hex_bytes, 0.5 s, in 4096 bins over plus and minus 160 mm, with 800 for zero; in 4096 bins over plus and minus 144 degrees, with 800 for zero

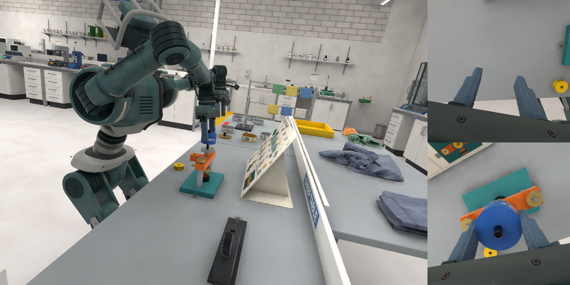R 10 247 919, 16 98 -8, -40 0 -92, 55. L 60 214 1252, 15 99 -8, -47 0 -88, 48. Base. Camera 448, 3 28 96, 99 -11 0

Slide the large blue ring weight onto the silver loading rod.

7C08029478008008009CF80080080080080080090C800800800
